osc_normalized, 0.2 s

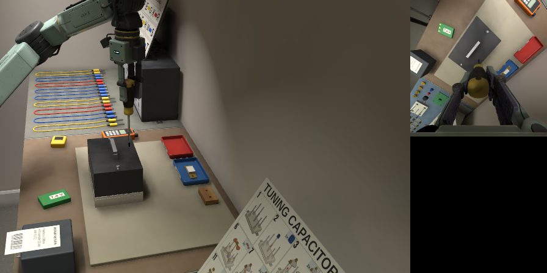R 652 21 312, 1 -3 -100, 76 65 -1, 31. Base. Camera 473 -1078 750, 31 84 -45, 95 -31 7

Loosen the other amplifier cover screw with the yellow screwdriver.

[0.003, 0.174, 0.000, 0.011, 0.006, -0.643, 0.64, 0.000, 0.000, 0.000]
